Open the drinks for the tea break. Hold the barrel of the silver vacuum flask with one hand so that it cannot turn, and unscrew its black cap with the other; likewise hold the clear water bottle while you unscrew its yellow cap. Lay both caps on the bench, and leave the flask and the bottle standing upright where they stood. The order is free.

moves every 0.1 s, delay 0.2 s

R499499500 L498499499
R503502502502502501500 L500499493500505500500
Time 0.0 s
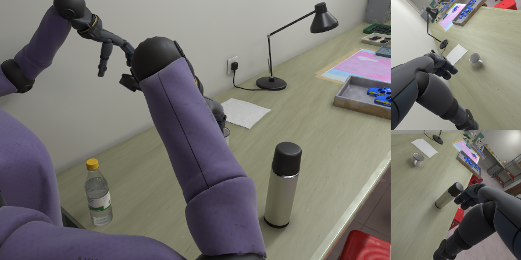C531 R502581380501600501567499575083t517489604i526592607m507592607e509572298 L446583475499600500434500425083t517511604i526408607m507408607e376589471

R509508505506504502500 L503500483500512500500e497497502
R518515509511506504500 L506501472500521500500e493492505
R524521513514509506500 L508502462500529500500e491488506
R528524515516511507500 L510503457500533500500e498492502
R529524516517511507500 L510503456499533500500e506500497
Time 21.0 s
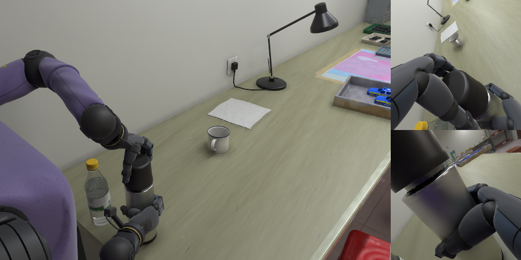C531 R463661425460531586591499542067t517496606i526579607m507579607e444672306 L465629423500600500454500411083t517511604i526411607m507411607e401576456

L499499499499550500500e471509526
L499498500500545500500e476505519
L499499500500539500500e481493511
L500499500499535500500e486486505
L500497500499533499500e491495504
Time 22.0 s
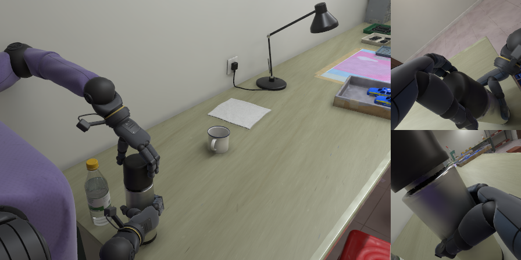C531 R463661425461531586591500542067t517496606i526579607m507579607e444671306 L464628423500600500412500548083t517509605i526411607m507411607e382578473

L499499500500539499500e520521490
L499499499501542499500t499499500
L499499499501546499500
L499499499500544500500
L499499499500538500500e528499472
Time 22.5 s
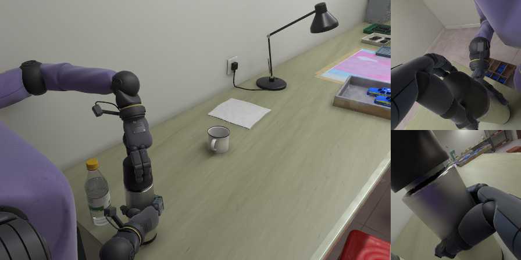C531 R463661425461531586591500542067t518496606i526579607m507579607e444672306 L464628423500600500456500590083t517509605i526411607m507411607e391590469

L499499499501525499500
Rm500483499 L499498499501510499500
hold
hold
Lt500498501i500502500m500502500
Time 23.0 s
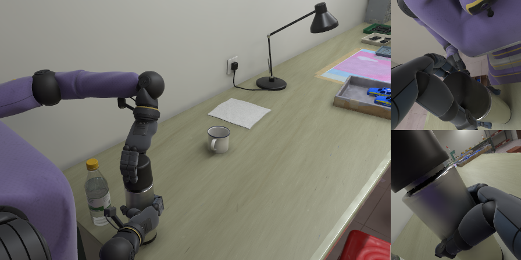C531 R463661425461531587591499542067t517496606i526579607m507579607e444671306 L465628423501600500519500598082t517508605i526411607m507411607e402591459

Lt500492501i500505500m500505500
L499499500500499500500t500494501i500505500m500505500
Lt500499500i500505500m500505500
Li500505500m500505500
Lt500502500i500505500m500505500
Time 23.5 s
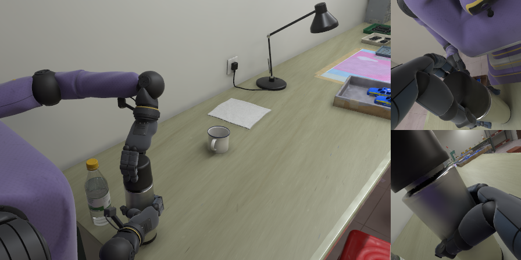C531 R463661425461531587591499542067t517496606i526579607m507579607e444671306 L465628423501600500518500598073t517504606i526415607m507415607e402591459

Lt500501500i500501500m500505500
Lt500497501m500500501
L498499499500494500500t500484502i500508500m500504500
L498499499500486500500t501472502i500517499m500509500e490497511
L499499500500476500500t502465499i500524497m500513499
